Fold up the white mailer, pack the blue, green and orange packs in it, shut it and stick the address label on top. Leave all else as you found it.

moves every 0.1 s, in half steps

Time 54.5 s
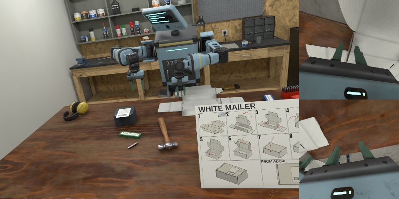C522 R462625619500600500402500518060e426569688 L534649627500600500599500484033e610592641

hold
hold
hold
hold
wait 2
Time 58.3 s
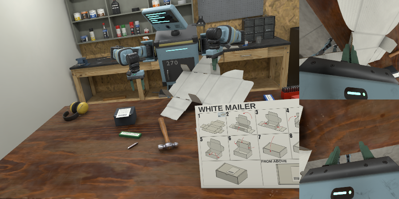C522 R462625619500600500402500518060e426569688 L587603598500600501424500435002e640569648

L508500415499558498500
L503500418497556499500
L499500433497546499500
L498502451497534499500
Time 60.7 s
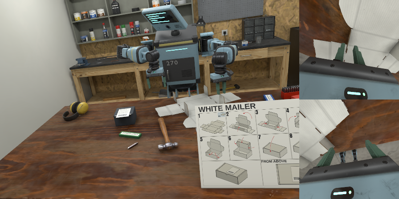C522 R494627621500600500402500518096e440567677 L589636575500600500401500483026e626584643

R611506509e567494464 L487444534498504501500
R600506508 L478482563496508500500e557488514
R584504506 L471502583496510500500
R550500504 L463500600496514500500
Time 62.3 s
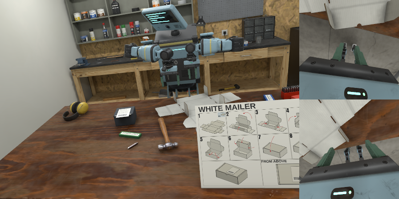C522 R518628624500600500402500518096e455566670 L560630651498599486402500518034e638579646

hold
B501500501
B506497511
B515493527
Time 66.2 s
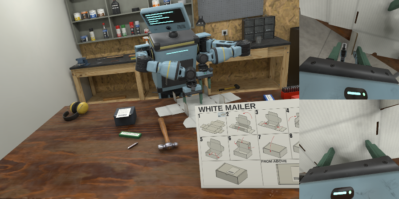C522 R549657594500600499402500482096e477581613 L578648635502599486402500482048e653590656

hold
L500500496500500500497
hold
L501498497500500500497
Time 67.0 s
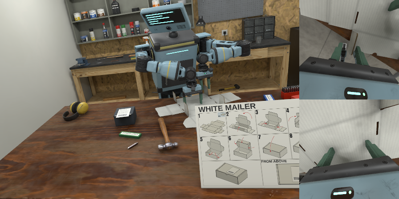C522 R549657594500600499402500482096e477581613 L578648635502599486402500482040e653590656

hold
L500500496500498500497
hold
L501500497500500500497
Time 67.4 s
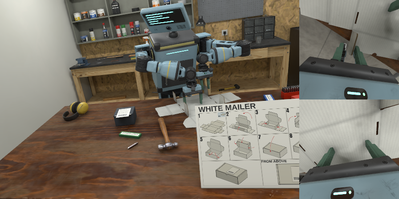C522 R549657594500600499402500482096e477581613 L578648634503599486402500481034e653590656

hold
L501500497500500500497
hold
L500500496500500500497
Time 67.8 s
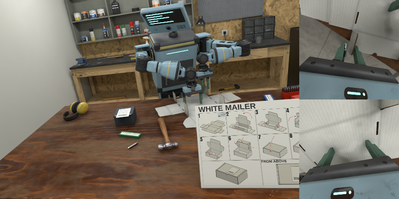C522 R549657594500600499402500482096e477581613 L579648635503599486402500482028e653590656

hold
L501500497500500500497
hold
L501502497500500500497
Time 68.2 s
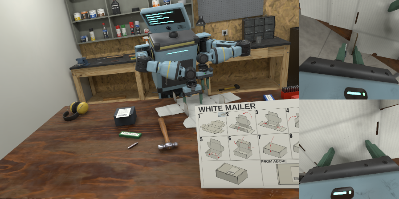C522 R549657594500600499402500482096e477581613 L579647634503599486402500482022e653590656

hold
L499502498500500500497
hold
L501500497500500500497
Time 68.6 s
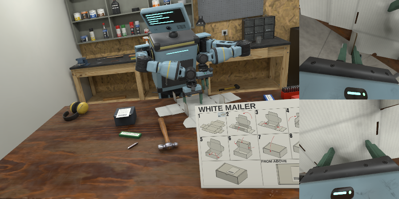C522 R549657594500600499402500482096e477581613 L578648634503599486402500482016e653590656

hold
L501500497502500499497
hold
L498502496500500500497
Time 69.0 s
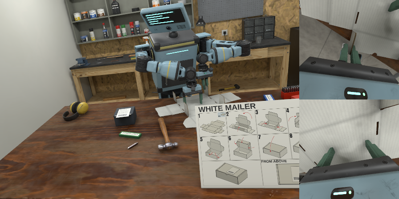C522 R549657594500600499402500482096e477581613 L579648635503599486402500482010e653590656

hold
L501502497500500500497
hold
L504498494503500501500
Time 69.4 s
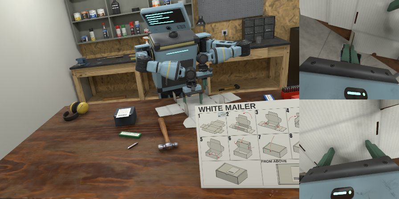C522 R549657594500600499402500482096e477581613 L578648634503599486402500482002e653590656

L506494489507500501500
L506486480512500501500
L508480468516500502507
L508478459516498502500
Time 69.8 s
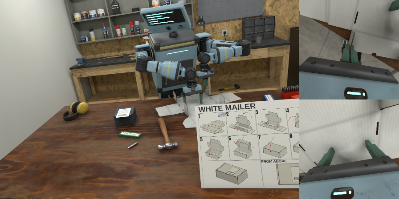C522 R549657594500600499401500483096e477581613 L579646633501600495401500483002e653589655

L507476451517496503500
L506480445517496503500
L507486438516496506500
L507496438516494506507
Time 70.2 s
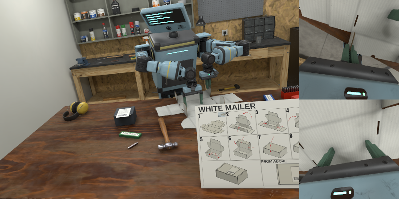C522 R549657593500600498401500484096e477581613 L581643624498599515401501484004e650589653

L505506443519494504500
L505518447521498504507
L505526452519498504500
L505532463515498504500
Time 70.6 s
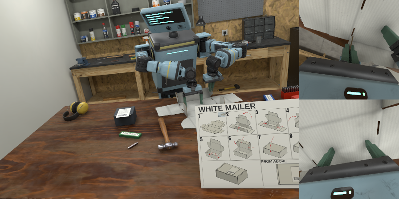C522 R549657593500600498401500483096e477581613 L582644614495596529401500483004e643591648

L504536470507498501500e480512489
L502538475e486508493
L503536481
L502532486
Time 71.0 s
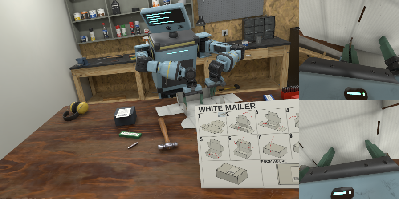C522 R549657593500600498401500483096e477581613 L583649608494594534402500483003e639593646

L501528488
L501520493499498498540
L501514497500498500540
L500510500500498500540
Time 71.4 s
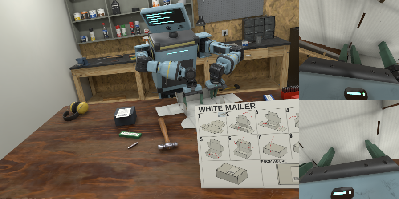C522 R549657593500600498401500483096e477581613 L584653607494594534402500482019e638594646

L499502498498500501533
hold
hold
L505492476497500497500
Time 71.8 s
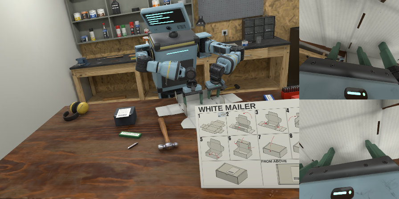C522 R549657593500600498401500483096e477581613 L583653607493594533402499482052e638594646

L512480433489500496500
L515474401483500497500
L520480393481500497500
L519486395481500497500
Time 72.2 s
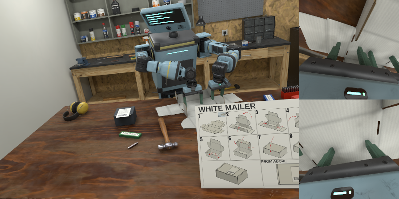C522 R549657593500600498401500483096e477581613 L587649589496597524402500482052e630591642

L518494398483500497500
L516498412485500496500
L508500450490500498500
L503502483
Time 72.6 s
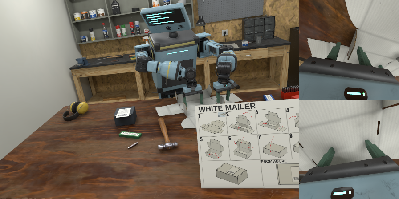C522 R549657593500600498401500483096e477581613 L590647573497599515402500482052e617589637

hold
L501502497499500498497
hold
L499502498500500500500
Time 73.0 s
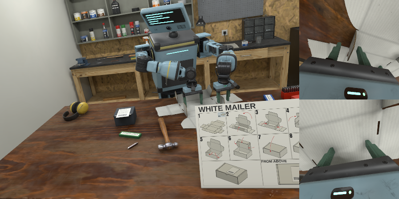C522 R549657593500600498401500483096e477581613 L590647572498599514402500482049e617589637

L500502500500500500497
hold
L502502499500500500497
hold
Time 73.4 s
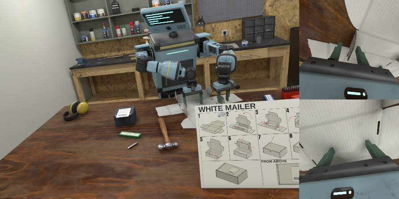C522 R549657593500600498401500483096e477581613 L590648572498599513402500482043e617589637

L499502498500500500497
hold
L499500498500500500497
hold
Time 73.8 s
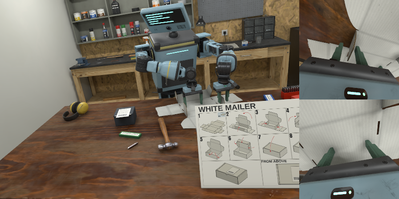C522 R549657593500600498401500483096e477581613 L590648572498599513402500482037e617589637

L500500500500500500497
hold
L499502498500500500497
hold
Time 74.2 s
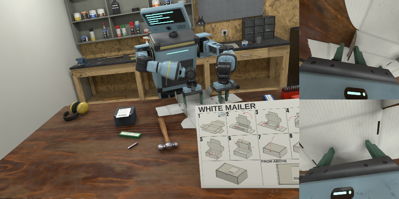C522 R549657593500600498401500483096e477581613 L590648572498599513402500482031e617589637

L500502500501500502497
hold
L502500499500500500497
L499500498
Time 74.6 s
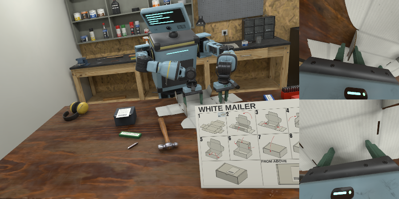C522 R549657593500600498401500483096e477581613 L590648572497599513402500482025e618589637

L499502498502500499497
L499502498
L499502498500500500497
hold
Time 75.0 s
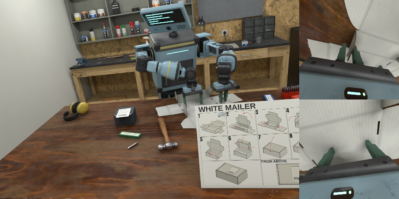C522 R549657593500600498401500483096e477581613 L590648572497599514402500482019e617589637

L502500499500500500497
hold
L499500498500500500497
L499502498
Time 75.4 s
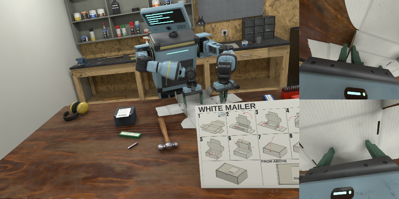C522 R549657593500600498401500483096e477581613 L590647572497599514402500482013e617589637

L499502498500500500497
hold
L502502499500500500497
hold
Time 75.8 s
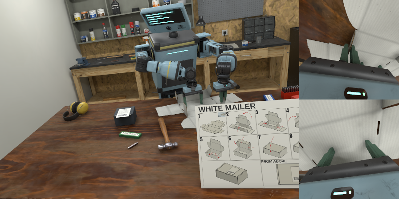C522 R549657593500600498401500483096e477581613 L589647572497599513402499483007e617589637

hold
hold
L505502498
hold
hold
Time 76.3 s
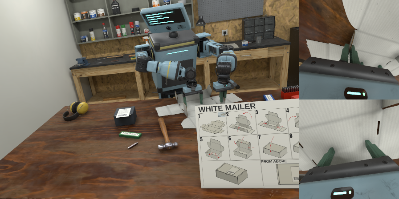C522 R549657593500600498402500483096e477581613 L589647572496599513402499483006e617589637

hold
L506496504496498495500
L505490511491498495500
L502482519485498496500
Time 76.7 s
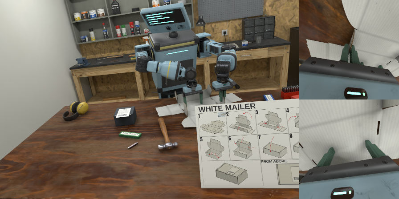C522 R549657593500600499402500482096e477581613 L589647574497599510402499482006e622589638

L501478526482498495500
L498478534480500494497
L494482540478500495500
L494488544476500495500
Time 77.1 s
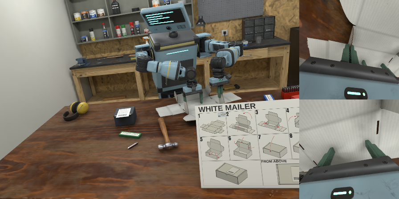C522 R550656594500600499402500480096e477581613 L588644581502600492402500482002e636586644

L493492547476500495500
L487498550476500495500
L485506546479502496500
L486516543479502496507e528498518
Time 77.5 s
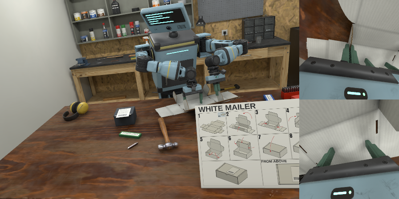C522 R549657595500600500402500480096e477581613 L587644590506596472402500480003e646585650

L486526543483504497500
L487532539493504499507
L489538529
L492538521
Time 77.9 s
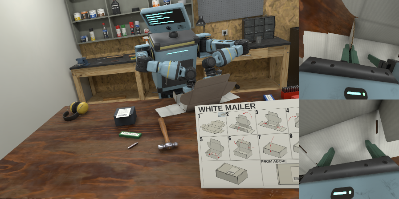C522 R549657595500600499402500480096e477581613 L586648597507593464402500480004e649586652

R494516496502506499500 L492538517505504502500
R490472498502522499500 L494534511
R483422501502540499497 L494528507
R480396504498552496500 L497516503
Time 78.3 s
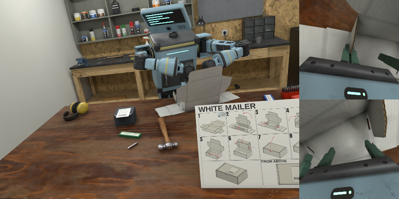C522 R548649594500600500400500495093e474577613 L585652599506594465402500481003e650589653

R474414511497556497497
R469442514495560498500
R464458514492564497497e456456513 L499510503
R463466514491564495500
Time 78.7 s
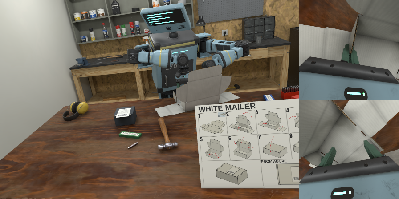C522 R540634597502600493410505543087e465567616 L585652599506594465402500482003e650589653

R463466514491564495497
R463472514493564494500
R462478517492564492497
R462488519491564491500
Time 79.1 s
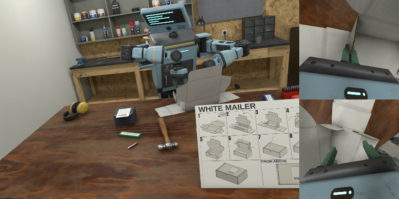C522 R532628601504599486440514579081e455561619 L585652599506594465402500482003e650589653

R467496519491562489497e463480516
R471504519491556489500
R474506516491548491497
R482506513495534494500
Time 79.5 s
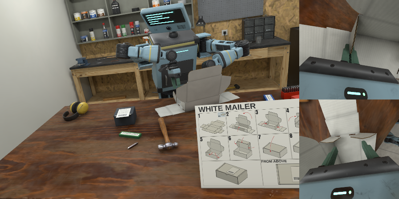C522 R526628605505597477476523594075e448558622 L585652599506594465402500482003e650589653

R488504508497522497497
R495502502499510498500
R497502499500502500497
R500502500500500500500
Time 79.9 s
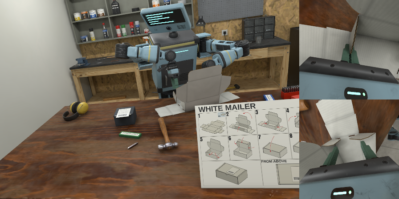C522 R525628605504597476482524595069e446558623 L585652599506594465402500482003e650589653

R500502500500500500497
hold
R500500500500500500497
hold
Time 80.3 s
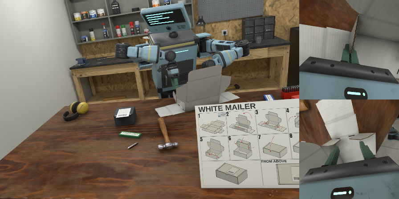C522 R525628605505597476482524595063e446558623 L585652599506594465402500482003e650589653

R502500499500500500497
hold
R500502500500500500497
hold
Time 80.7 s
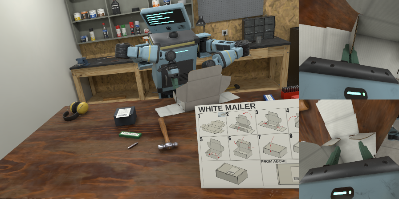C522 R525629605505597476482525595057e447558623 L585652599506594465402500482003e650589653

R499500498500500500497
hold
R500500500500500500496 L501508502502500499504
R497504508500498500500
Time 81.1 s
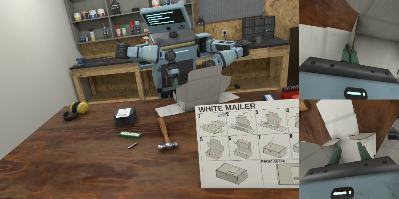C522 R525628605505597476482525595050e447558623 L585652599506594465402500482002e650589653

R496506515 L499508503
R495508518500496500500 L500514504
R495508518 L499520507
R492508517503496501500 L498524510
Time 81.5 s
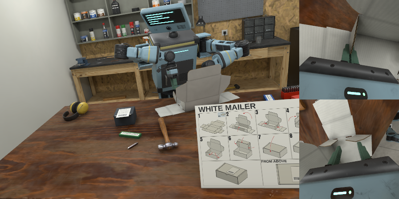C522 R523630609505597476480525595050e445558623 L585653600507593463402500481003e650589653

R493506514503496501500 L498528510
R497504508500496500500 L498530510
R499502503 L500530509
L501526506
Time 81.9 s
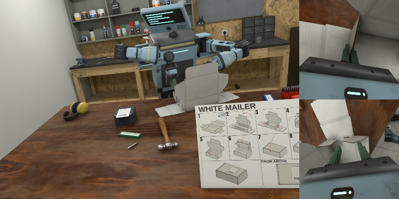C522 R523631611506597476478524594050e444559623 L584655601507593463402500481003e650590653

hold
R501500497
hold
hold
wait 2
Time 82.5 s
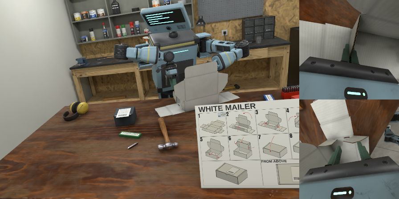C522 R523631611506597476478524594050e444559623 L584655601507593464402500482002e650591653

R503502497
hold
hold
hold
R496510491 L500516500507500501490
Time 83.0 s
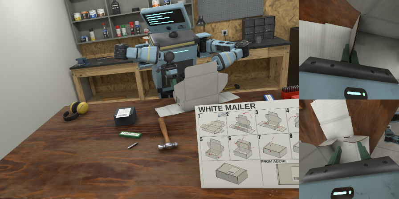C522 R523631611506597476478524594050e444559623 L584655601507593464402500482002e650591653

R493518484
R495520485
R502516484
R506508480e507500497
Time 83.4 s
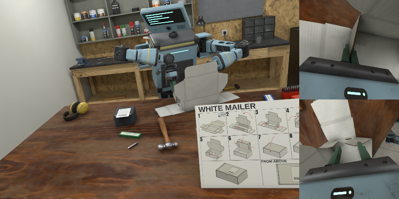C522 R522633608506597476478524594050e444561623 L584655601507593464402500481002e650591653

R507508473e512496497
R509510461e513502494
R513512455
R515516454
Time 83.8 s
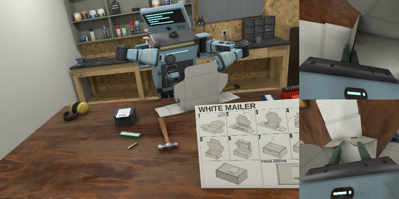C522 R524633601505597477478524595049e446561622 L584655601507593464402500481002e650591653

R515518454
R514524457
R512528458
R510536458503502501500
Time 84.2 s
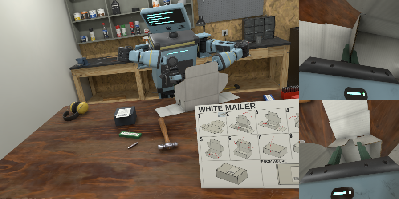C522 R527635594505597477477523595049e450563620 L584655601507594465402500481002e650591653

R507544462510502502500 L500516500503502501500
R503540483521500504500
R500534496525500506494 L500516500504500500524
R498530501515500504500
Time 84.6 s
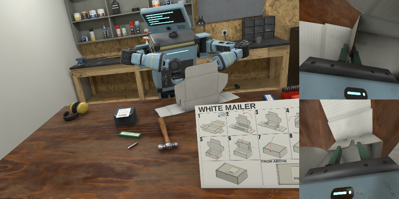C522 R528639589503599490478510597048e455568617 L585656601506593465402500482012e650591653

R497530503 L498506501504500500500
R496530502503500503500 L503466501507500501500
L503422501512498503500
L503396503515498504500
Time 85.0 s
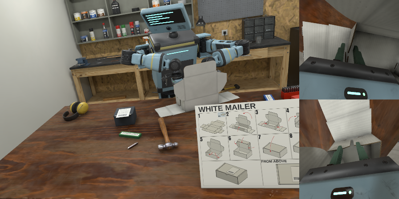C522 R528640590502600492478508597042e455568617 L585645602505596471402500481026e650587653

L510402509517498503500
L543434518517498503500
L578468527517498503474e549482546
L596496534517498503500e559496559
